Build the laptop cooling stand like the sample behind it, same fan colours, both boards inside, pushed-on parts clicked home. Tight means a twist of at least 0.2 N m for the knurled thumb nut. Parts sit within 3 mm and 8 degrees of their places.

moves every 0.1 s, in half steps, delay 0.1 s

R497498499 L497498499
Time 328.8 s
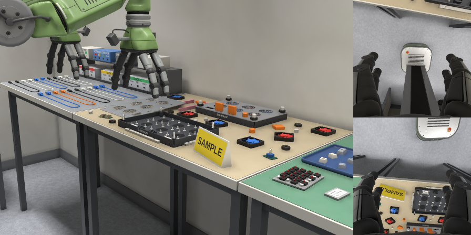C515 R477546487500600500425500566126t518426647i518574647m482574647r482426647e414506448 L414547549500600500576500435126t518574647i518426647m482426647r482574647e347503516

B504498497
B515492491
B528484483
L510504502 B539477477
B544473473
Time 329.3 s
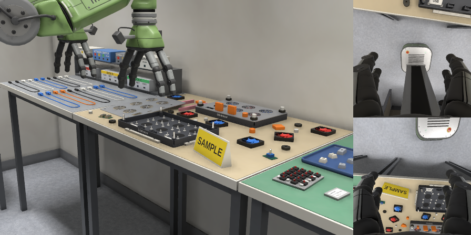C515 R486545485501600500428501569126t518426647i518574647m482574647r482426647e424506450 L426546550501600500573499431126t518574647i518426647m482426647r482574647e360503521

B545473473
B538477476
B527484483
B513493492
hold
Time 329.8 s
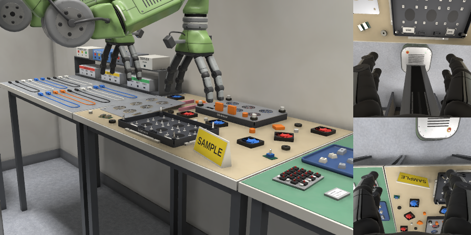C515 R511547482499600500433499574126t518426647i518574647m482574647r482426647e441506451 L456547551499600499567501426126t518574647i518426647m482426647r482574647e382502527

hold
hold
R508504503
hold
hold
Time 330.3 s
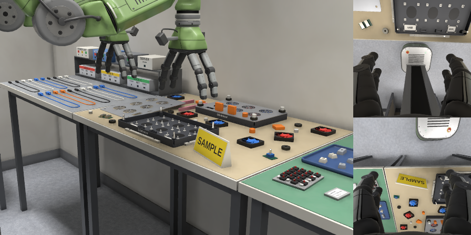C515 R508546483500600500433500574126t518426647i518574647m482574647r482426647e442506451 L452547551500600499568500426126t518574647i518426647m482426647r482574647e382503527

hold
hold
hold
hold
R498502501 L498502501
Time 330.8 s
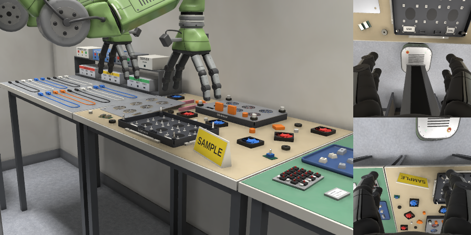C515 R508546482500600500433500574126t518426647i518574647m482574647r482426647e442506451 L453546551500600500568500426126t518574647i518426647m482426647r482574647e383503527

R503514501e503512501 L503514501e503512501
R502528499e500528500 L502528499e500528500
R500542500e500542500 L499542498e500542500
R498552501e500550500 L497552499e500550500
R497552499e500550500 L496554500e500550500
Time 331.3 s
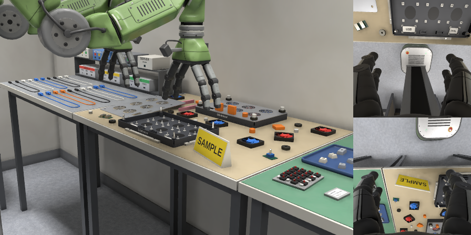C515 R509555483500600500433500574126t518426647i518574647m482574647r482426647e442514451 L453555551499600499568500426126t518574647i518426647m482426647r482574647e383511527

R497546499e500546500 L496548500e500546500
R497542499e500544500 L497542499e500544500
R497542499e500544500 L500542500e500544500
R497538499e500542500 L500538500e502542499
R497528499e503536501 L499528498e503536501
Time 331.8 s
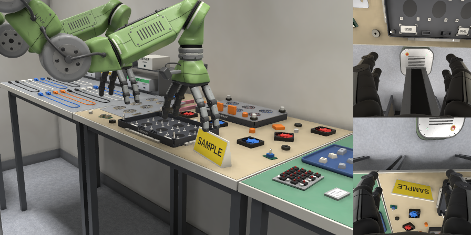C515 R509567483500600500433500574126t518426647i518574647m482574647r482426647e442526451 L453567551500600499568500426126t518574647i518426647m482426647r482574647e383523527

L497512499
hold
hold
hold
hold
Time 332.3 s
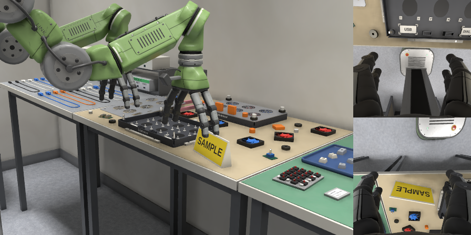C515 R508569483500600500433500574126t518426647i518574647m482574647r482426647e442528451 L453569551500600500568500426126t518574647i518426647m482426647r482574647e383525527

L496500506498486501500t500497500i500503500m500503500r500497500
L491502515498468501500t500492500i500509500m500509500r500491500
L486504523497450503500t500488500i500512500m500512500r500488500
L484506529495438504500t500489500i500511500m500511500r500489500
L482506534496428506500t500492500i500511500m500511500r500489500
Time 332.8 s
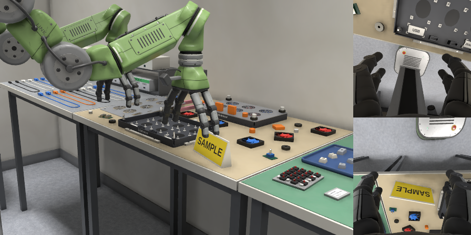C515 R508569483500600500433500574126t518426647i518574647m482574647r482426647e442528451 L451570556498600496588500452108t518562647i518438647m482438647r482562647e384526528

L480506535496426506500t500494500i500511500m500511500r500489500
R499500498 L480506535497426508500t500495500i500511500m500511500r500489500
L481506537499424507500t500494500i500511500m500511500r500489500
L482506534500424509500t500493500i500511500m500511500r500489500
L482506534498424510500t500492500i500511500m500511500r500489500
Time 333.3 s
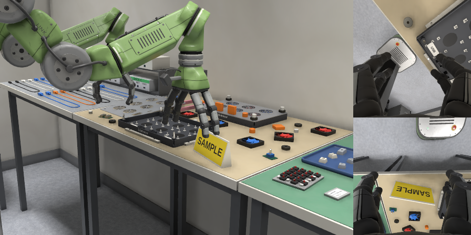C515 R509569483500600500433500574126t518426647i518574647m482574647r482426647e442528451 L446572565495600491598506520081t518552647i518455647m482455647r482545647e386528531

L482506534498426510500t500492500i500512500m500512500r500488500
L480506535498426512500t500491500i500512500m500512500r500488500
L480506535499426513500t500491500i500505500m500505500r500495500
L480506535501426513500t500491500i500505500m500505500r500495500
L480506535502426514500t500489500
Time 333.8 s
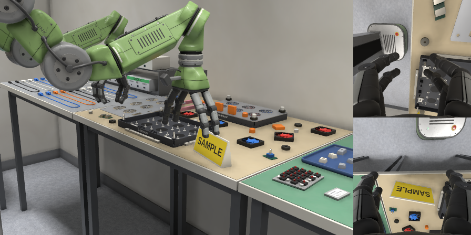C515 R509569483500600500433500574126t518426647i518574647m482574647r482426647e442528451 L442574574493599486562516577055t518538647i518467647m482467647r482533647e388529535

L483506536502426514500t500491498i500516496m500516496r500484496
L483506536500426515500t500498500i500501500m500501500r500499500
L480506535501426517500t500495499i500504499m500504499r500496499
L480506535503426516500t500499500i500494501m500494501r500506501
L482506534503426518500
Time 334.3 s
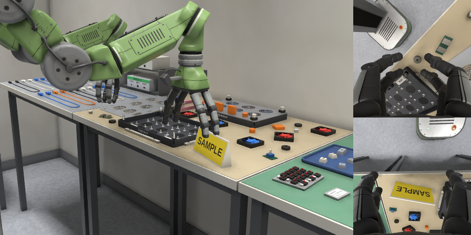C515 R509569483500600500433500574126t518426647i518574647m482574647r482426647e442528451 L437575584490597480497520598039t518529646i518474646m482474646r482526646e391526541

L482506534503426518500t500501501i500496501m500496501r500504501
L481504537504426520500
L480506535504428520500
L482506534505428522500
L483508531505430522500
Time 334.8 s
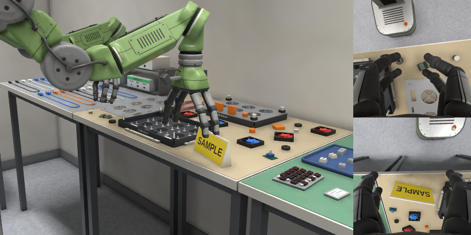C515 R509569483500600500433500574126t518426647i518574647m482574647r482426647e442528451 L432577593487596475434510574044t518530647i518470647m482470647r482530647e394524548

L486510528504438520500
L490516517504456514500
L494520507503476507500
L496514502503490503500
L497504499
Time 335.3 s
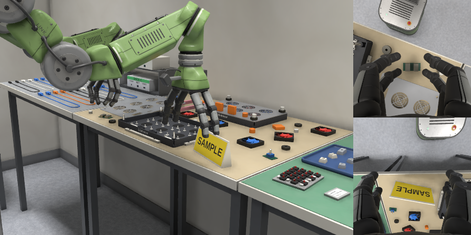C515 R509569483500600500433500574126t518426647i518574647m482574647r482426647e442528451 L430581598485595472412500547044t518530647i518470647m482470647r482530647e395526552

hold
hold
hold
hold
L500514500
L502528499e501512502
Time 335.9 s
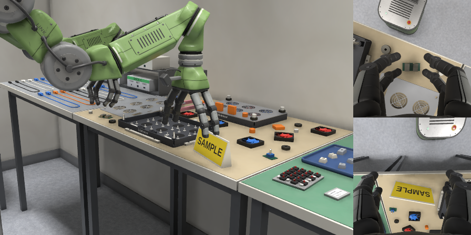C515 R509569483500600500433500574126t518426647i518574647m482574647r482426647e442528451 L430582598485595473412500547044t518530647i518470647m482470647r482530647e395527552

L502536499e501510502
L502538499e501508502
L500534500
L499526498501498497500
L497514499
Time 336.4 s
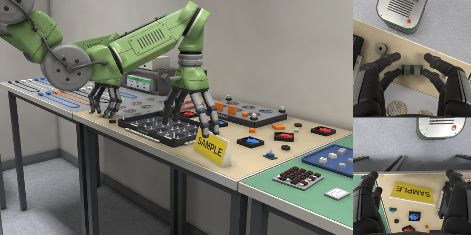C515 R509569483500600500433500574126t518426647i518574647m482574647r482426647e442529451 L431591598485595472412500547044t518530647i518470647m482470647r482530647e395530552

hold
L497504499
hold
Lt500496500i500503500m500503500r500497500
R498500501 Lt500495500i500505500m500505500r500495500
Li500505500
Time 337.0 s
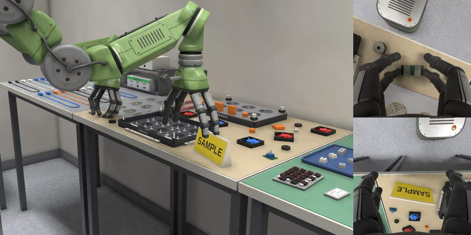C515 R509569482500600500433500574126t518426647i518574647m482574647r482426647e442529451 L431592598487595473411501546040t518528647i518471647m482470647r482530646e395530552

Li500501500m500501500r500499500
L497500497t500495499i500506499m500507499r500494499
L498482496t500493498i500509498m500510498r500491498
L500458496498502501500t500501500i500501500m500503500r500497500
L511430484499508498500
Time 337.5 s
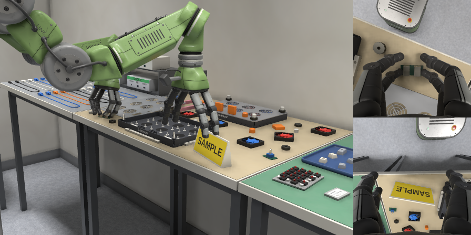C515 R508569483500600500433500574126t518426647i518574647m482574647r482426647e442529451 L431591598486595473411501546026t518521646i518478646m482473647r482527646e395530552

L522418466499514498500t500504501i500495501m500503500r500497500
L544430442500518500500r500496500
L564458420501522502500m500504500
L575482407499522503500m500504499
L576494404499522503500m500505499r500495499
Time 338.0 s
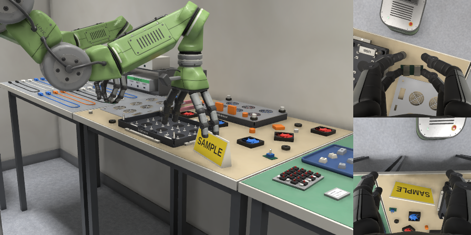C515 R508569482500600500433500574126t518426647i518574647m482574647r482426647e442529451 L439575587484596475418501557032t518524647i518476647m482473647r482526647e397521547

L572500410500522500500
L566504417500520500500m500505499
L550518435498516501500m500506499r500494499
L533534455497512499500m500506498
L516542478r500493498
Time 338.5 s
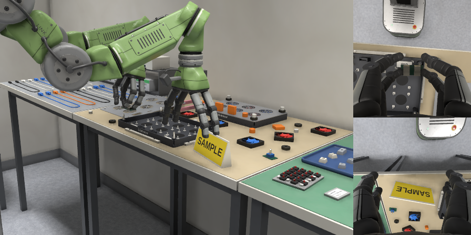C515 R509569482500600500433500574126t518426647i518574647m482574647r482426647e442529451 L458577564476595479431498572033t518524647i518475647m482474647r482526647e405523540

L507538491498504496500m500507498
L499524498
Lm500508498r500492498
hold
Lm500509498
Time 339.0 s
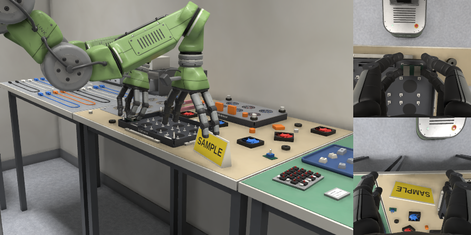C515 R509569483500600500433500574126t518426647i518574647m482574647r482426647e442529451 L460584562477595479433500574033t518524647i518475647m482473647r482526647e405527540

Lr500491497
hold
Lm500510497
L497498499
Lm500511497r500490497
hold
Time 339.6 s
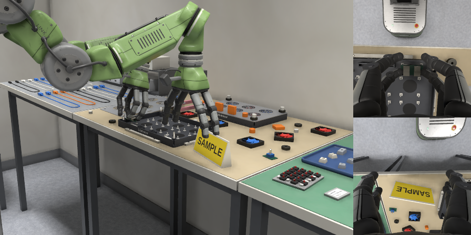C515 R509569483500600500433500574126t518426647i518574647m482574647r482426647e442529451 L460583562478595479433500574033t518524647i518475647m482474647r482527647e405527540

Lm500511497r500489497
Lm500512497
L500506500r500488497
L501518502
L501526502500502500500m500513496e505506502
L501524502r500487496e503502501
L500516500
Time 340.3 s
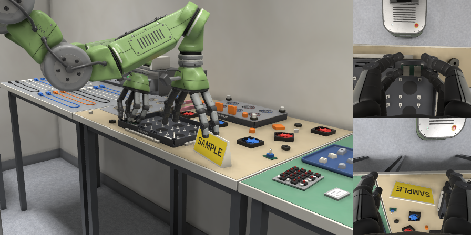C515 R509569483500600500433500574126t518426647i518574647m482574647r482426647e442528451 L460587562477595479433500575033t518524647i518475647m482474647r482527647e406529540

L497506499m500514496r500486496
L497502499
Lr500485496
Lm500515496
L497504499r500484496
L497510499
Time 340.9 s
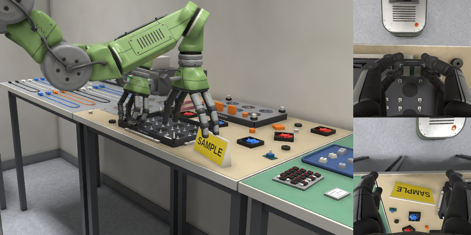C515 R508569482500600500433500574126t518426647i518574647m482574647r482426647e442529451 L460589562478595479433500574033t518524647i518475647m482474647r482527647e406529540

L497516499
L496520500m500516496r500483496
L496522500
Lm500516496r500482496
L496516502r500481495
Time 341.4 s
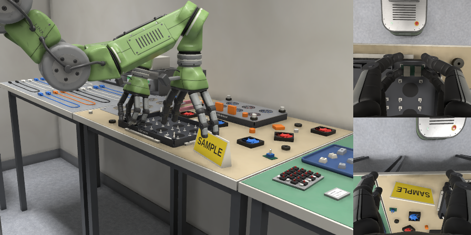C515 R508569482500600500433500574126t518426647i518574647m482574647r482426647e442529451 L461589562479596480433500574033t518524647i518475647m482474646r482528647e406529540

L496504502m500516496r500480495
L496498502
Lm500517495r500480495
Lm500518495
Lr500480494
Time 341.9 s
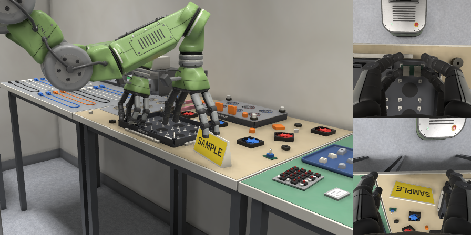C515 R509569483500600500433500574126t518426647i518574647m482574647r482426647e442529451 L461589563477595479433500574033t518524647i518475647m482473647r482526647e406529540

L497500497r500479494
L497502497m500519494
L497508499m500520494
L497514499r500479493
L497520499
L497524499m500521494r500478493
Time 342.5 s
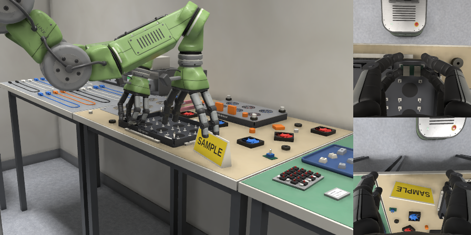C515 R508569482500600500433500574126t518426647i518574647m482574647r482426647e442528451 L460589563478595480433500574033t518524647i518475647m482474647r482527647e406529540

L496530500r500477493
L496532500r500476493
hold
L494524502r500474493
L494516502m500521494
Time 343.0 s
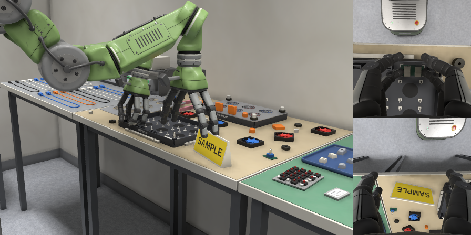C515 R508569482500600500433500574126t518426647i518574647m482574647r482426647e442529451 L461590562479596481433500574033t518524647i518475647m482474646r482528646e406530540

L496508500r500473493
L496500500497500503500
L496496500r500473492
hold
Lm500523493r500474491
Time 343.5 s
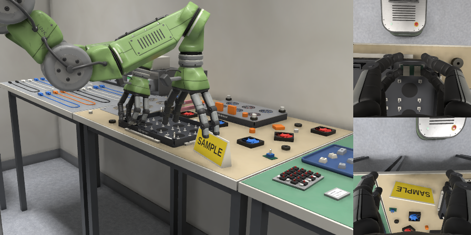C515 R509569483500600500433500574126t518426647i518574647m482574647r482426647e442529451 L460589563477595480433500574033t518524647i518475647m482473647r482526647e406529540

Lm500524493r500474491
Lm500525492
Lr500474490
hold
R502500499t500505500i500495500m500495500r500505500 Lt500505500i500495500m500521492r500479491
R507500501t500511500i500489500m500489500r500511500 Lt500511500i500489500m500514494r500486493
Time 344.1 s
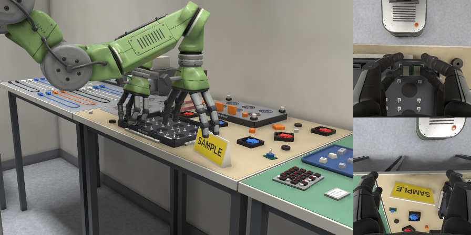C515 R509569483500600500433500574126t518426647i518574647m482574647r482426647e442528451 L460589563477595479433500574033t518524647i518475647m482473648r482525648e406529540

R512500503500502500500t500511500i500489500m500489500r500511500 Lm500513494r500488493
R515500504t500509499i500489499m500489499r500511499e516494506 Lm500511494r500490494
R520500507500502500500t500507500i500489500m500489500r500511500e519494509 Lm500510495r500491495
R525500507t500505500i500489500m500489500r500511500e524498511 Lm500508496r500493496
R530504509500502500500t500506500i500488500m500488500r500512500e527502512 Lm500507497r500494497
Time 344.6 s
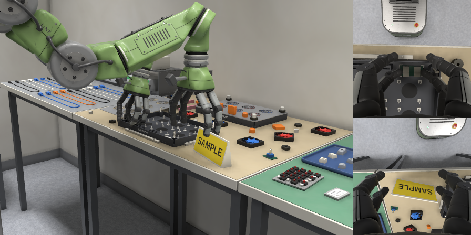C515 R513569484500600500434500575098t518442647i518556647m482556647r482444647e447528453 L460589562477595479433500574054t518535647i518465647m482472645r482526645e406529540

R534502509500504500500t500507500i500489500m500489500r500511500e532500514 Lm500506498r500496498
R538502512501504497500t500508500i500489500m500489500r500511500e535500515 Lm500504499r500497499
R540502513501504497500t500508500i500488500m500488500r500512500 Lm500503500r500499500
R542504512500504500500t500509500i500488500m500488500r500512500 Lm500495502r500508503
R544502511500504500500t500509500i500488500m500488500r500512500 Lm500493502r500510503
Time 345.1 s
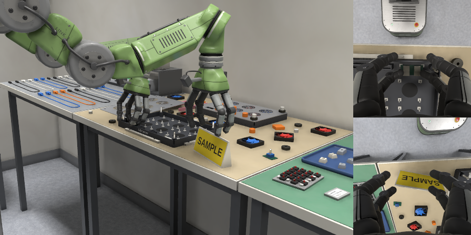C515 R523570487500600500436500577069t518453647i518538647m482538647r482462647e456527458 L460589562477595479433500574054t518535647i518465647m482475644r482525644e406529540

R545502513499504498500t500509500i500488500m500488500r500512500 L497488499m500492502r500509502
R542502512501504497500t500511500i500489500m500489500r500511500 L498468501m500493501
R542502512501504497500t500512500i500494500m500494500r500506500 L490450511502500499500
R542502512499504498500t500512500i500496500m500496500r500504500 L471438530503500497500
R543502514500504500500t500503499i500494498m500494498r500506498 L453438553506500493500
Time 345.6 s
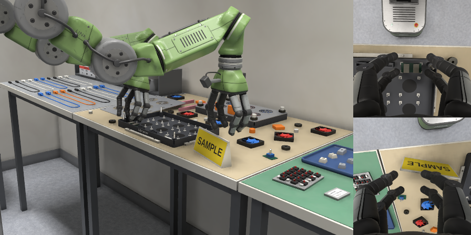C515 R535572490500600500439500579040t518468647i518524647m482524647r482476647e465526461 L460583563478595480433500574054t518535647i518465647m482466646r482535646e405526540

R543502514502504499500t500514495i500476491m500476491r500524491 L437454575508500492500
R542502512501504497500t500505500i500500501m500500501r500500501 L429466587509500492500
R543502514499504498500t500510498i500490497m500490497r500510497 L426470591510500489500
R542500512499504498500t500497503i500512504m500512504r500488504 L426472591510500489500
R540500511501504497500 L425472589511500491500
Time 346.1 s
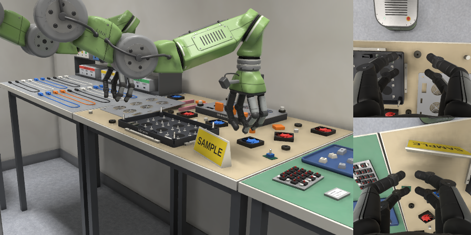C515 R548573494499600500442500581014t518482645i518512644m482512644r482488644e479523466 L443571585488598487433501574054t518535647i518465647m482465646r482535646e393521542

R537502510501504497500t500496502 L425470589511500491500
R533504510502504499500t500499500 L426470591513500490500
R527504508 L429472587511500491500
R524506505499502498500 L436474578509500492500
R519510505499504498500 L450486561508500492500
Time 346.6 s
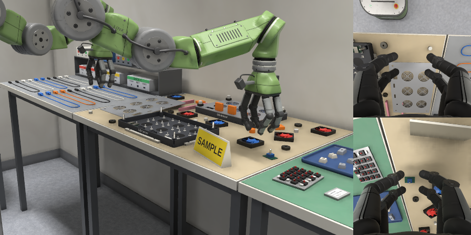C515 R557574497499600500444499583028t518478647i518522647m482522647r482478647e486520469 L424563608497600496433501574054t518535647i518465647m482465646r482535646e388520547

R517514504 L468508536507500495500
R512518503 L485518515
R510520502 L495510504
R504522500502502499500
R502520499
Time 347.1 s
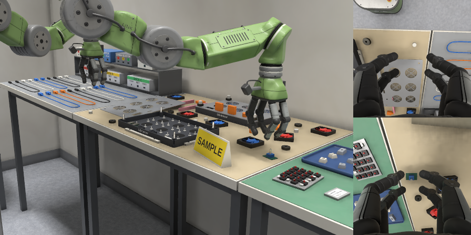C515 R561579498500600500446500584028t518478646i518522647m482522647r482478647e489520470 L419564616501600500433501574054t518535647i518465647m482465646r482535646e387522548

R500516500499502498500
R498510501
R497506499
hold
hold
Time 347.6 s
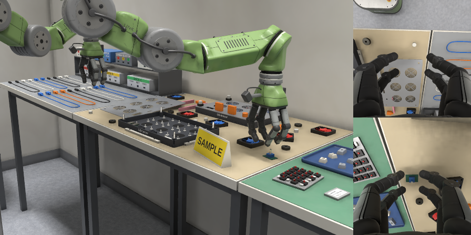C515 R561582498500600500447500585028t518478646i518522647m482522647r482478647e489521470 L419564616500600500433500574054t518535647i518465647m482465646r482535646e387522548

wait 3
R497496499
hold
R497498499
hold
hold
R499512498
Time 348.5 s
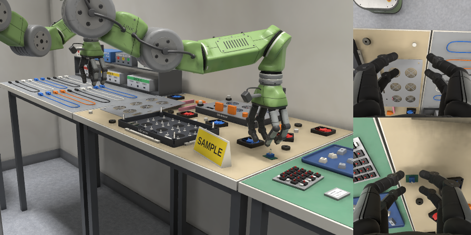C515 R561582498500600500447500585028t518478646i518522647m482522647r482478647e489521470 L419564616500600500433500574054t518535647i518465647m482465646r482535646e387522548

R498528496
R497536497
R497536499
R497534499
R499526498
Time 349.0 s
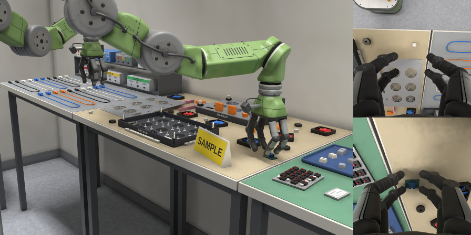C515 R561591498500600500447500585028t518478646i518522647m482522647r482478647e489523470 L419564616500600500433500574054t518535647i518465647m482465646r482535646e387522548

R499514498
hold
hold
hold
R497498499t500505500i500495500m500495500r500505500
hold
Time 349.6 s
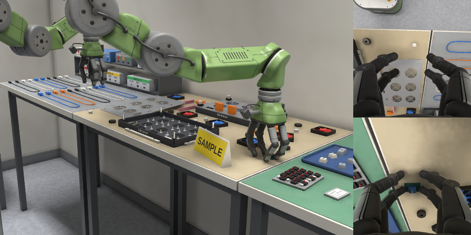C515 R561593498500600500447500585026t518479647i518521647m482521647r482479647e489523470 L419564616500600500433500574054t518535647i518465647m482465646r482535646e387522548

Rt500505500i500495500m500495500r500505500
Rt500505500i500495500m500499500r500501500
Rt500502499i500496498m500494498r500506498
Rt500503498i500493497m500490496r500510496
Rt500502498
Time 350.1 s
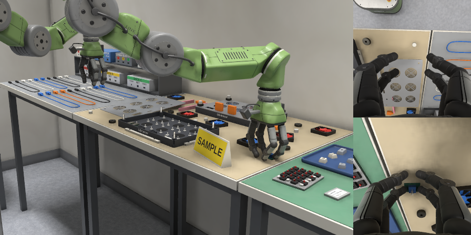C515 R561593498500600500447500585011t518486645i518513645m482519647r482481647e489523470 L419564616500600500433500574054t518535647i518465647m482465646r482535646e387522548

hold
hold
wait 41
R497486499
R497464499
R493434503
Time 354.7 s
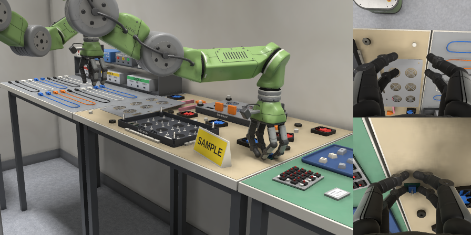C515 R561591498500600500447500585006t518488644i518510644m482519647r482481647e489523470 L419564616500600500433500574054t518535647i518465647m482465646r482535646e387522548

R480408509500496500500
R453404518501494502500
R422420531501492502500
R398446542499492503500
R386474549499494503500
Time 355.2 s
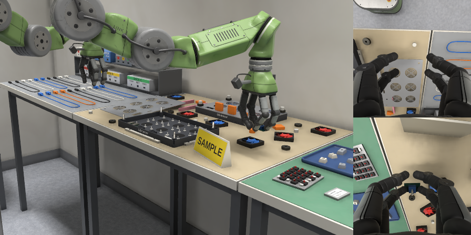C515 R552572502501600501444500583006t518488644i518510644m482519647r482481647e482521470 L419564615500600500433500574054t518535647i518465647m482465646r482535646e387522548

R381492552501494502500
R378500551501492502500
R378500551499492503500
R378500551499494503500e441506490
R381502552501494502500e450508489
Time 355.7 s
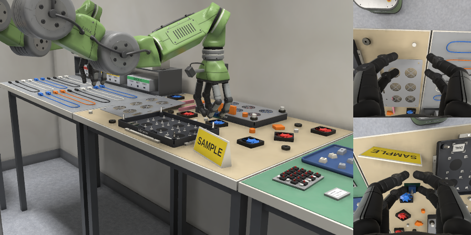C515 R519568516501600500438501579006t518488644i518509644m482519647r482481647e459523467 L419564616500600500433500574054t518535647i518465647m482465646r482535646e387522548

R388502548501494502500
R402508540501494502500
R420518532502494504500
R440532524
R457546516501496502500
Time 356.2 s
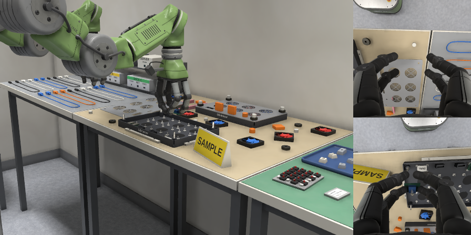C515 R494571527501600500434500575006t518488644i518510644m482519647r482481647e450525464 L419565616501600500433500574054t518535647i518465647m482465646r482535646e387522548

R474554509
R486550504500498500500
R494536501
R497516499
hold
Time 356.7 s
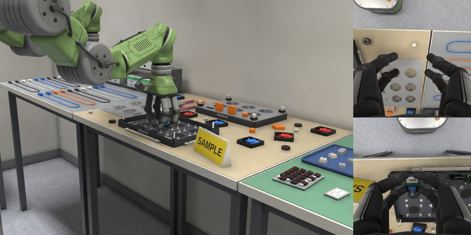C515 R489583529500600499433501574006t518488644i518509644m482519647r482481647e449529463 L419565616501600500433500574054t518535647i518465647m482465646r482535646e387522548

hold
hold
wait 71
R501514497
R501526497
R500528496
